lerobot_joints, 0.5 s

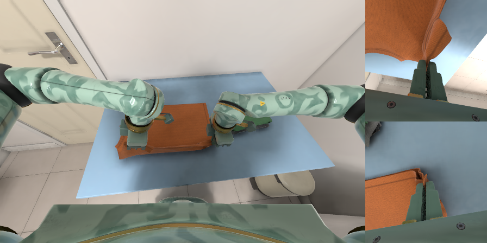R joints 89 38 -99 126 -137 99 -35, 370 -128 54, 1 0 -100, -100 -8 -1, 3. L joints 95 30 -96 129 140 -135 69, 329 161 119, -8 36 -93, -99 -15 3, 4. Torso joints 284. Base. Head 0 56. Camera 159 0 507, 56 0 -83, 0 -100 0
{"right_j1.pos": 89.0, "right_j2.pos": 38.1, "right_j3.pos": -99.4, "right_j4.pos": 126.0, "right_j5.pos": -137.3, "right_j6.pos": 99.1, "right_j7.pos": -35.4, "right_grip.pos": 3, "left_j1.pos": 94.9, "left_j2.pos": 30.4, "left_j3.pos": -95.9, "left_j4.pos": 129.1, "left_j5.pos": 139.9, "left_j6.pos": -134.8, "left_j7.pos": 68.5, "left_grip.pos": 3, "t1.pos": 283.7, "forward.pos": 0.0, "left.pos": 0.0, "turn_left.pos": 0.0, "pan.pos": 0.0, "tilt.pos": 56.0}

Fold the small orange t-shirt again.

{"right_j1.pos": 89.5, "right_j2.pos": 37.9, "right_j3.pos": -99.1, "right_j4.pos": 125.4, "right_j5.pos": -136.7, "right_j6.pos": 99.3, "right_j7.pos": -35.9, "right_grip.pos": 3, "left_j1.pos": 97.0, "left_j2.pos": 29.9, "left_j3.pos": -96.0, "left_j4.pos": 128.3, "left_j5.pos": 141.0, "left_j6.pos": -136.4, "left_j7.pos": 66.2, "left_grip.pos": 3, "t1.pos": 283.7, "forward.pos": 0.0, "left.pos": 0.1, "turn_left.pos": 0.0, "pan.pos": 0.1, "tilt.pos": 56.0}
